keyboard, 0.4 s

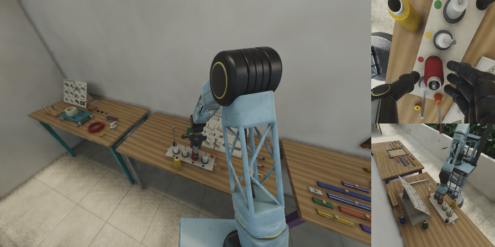R 73 731 576, 0 100 0, 9 0 100, 59, tips 0 -41 176, 30 37 178, 0 41 178, -30 37 178. Base. Camera 827, 0 64 77, 100 0 0

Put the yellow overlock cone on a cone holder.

> a2 r27 s1 q4 x2 index 0 1 1 middle 0 -1 0
